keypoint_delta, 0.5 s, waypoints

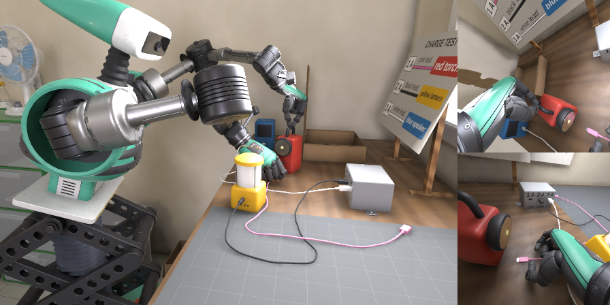R 130 343 868, 33 89 32, 66 2 -75, 13, tips 17 27 107, 17 67 108, 6 44 74, -10 41 66, -22 40 59. L 195 196 954, -5 98 20, -92 3 -39, 0, tips 12 -41 123, 17 -53 124, 7 -44 65, -10 -42 58, -21 -41 52. Base. Camera 351, 0 29 96, 100 1 0

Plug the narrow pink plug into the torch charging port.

R513497502481501507484500523t500500500i500500500m500500500r500500500l500500500 L500512501496500499496501499t503501500i500500501m500500503r500501503l501502503 B500500500
